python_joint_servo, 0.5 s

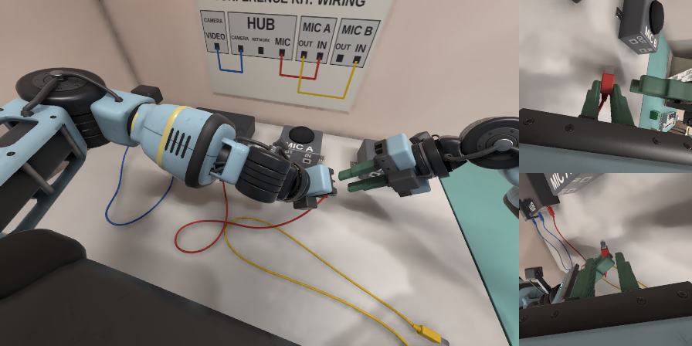R joints 106 45 -70 105 -75 63 -124, 519 -82 118, 2 70 -71, -3 -71 -70, 30. L joints 125 28 -103 121 40 -48 126, 501 -43 84, 50 -58 -64, -3 -75 66, 16. Torso joints 340. Base. Camera 211 24 438, 63 20 -75, 31 -95 0
right.servo_j([1.844, 0.779, -1.219, 1.825, -1.309, 1.102, -2.172])
right.gripper.move(0.030)
left.servo_j([2.174, 0.481, -1.802, 2.107, 0.702, -0.835, 2.195])
left.gripper.move(0.016)
torso.move(0.340)
base.move(0.000, 0.000, 0.000)

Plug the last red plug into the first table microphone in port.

right.servo_j([1.953, 0.871, -1.281, 2.068, -1.555, 1.124, -1.621])
left.servo_j([2.337, 0.325, -1.936, 1.909, 1.030, -0.959, 1.921])
left.gripper.move(0.000)
